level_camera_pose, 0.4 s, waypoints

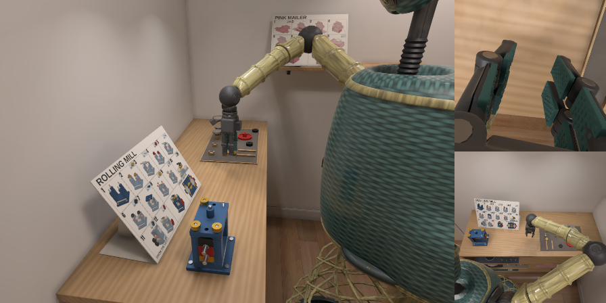R 5 494 1045, -1 100 -1, 30 1 95, 40. Base. Camera 624, -1 44 90, 100 1 0
R501624511499600499530501595040 B500500500

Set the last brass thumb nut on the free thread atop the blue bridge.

R509634550500600500522500597040
